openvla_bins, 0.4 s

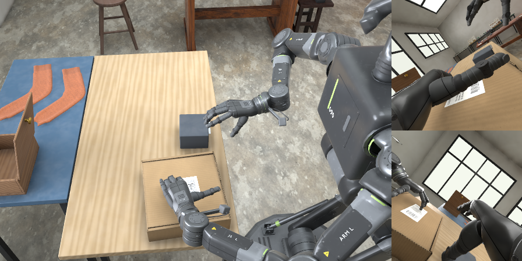R 86 -4 1246, -62 64 44, -74 -30 -60, 96, tips 15 -12 123, 21 106 124, 4 106 125, -13 107 121, -28 103 103. L -54 204 1201, -17 20 97, 34 93 -13, 43, tips 123 -19 41, 21 -77 125, 2 -76 124, -13 -79 122, -29 -103 103. Base. Camera 1088, 0 -69 -73

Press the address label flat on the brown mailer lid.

129 128 128 128 128 128 255 128 128 128 128 128 128 128 128 128 128 128 128 128 128 128 147 128 132 128 128 128 116 128 128 128 128 128 128 128 129 129 128 128 128 128 128 128 128 128 128
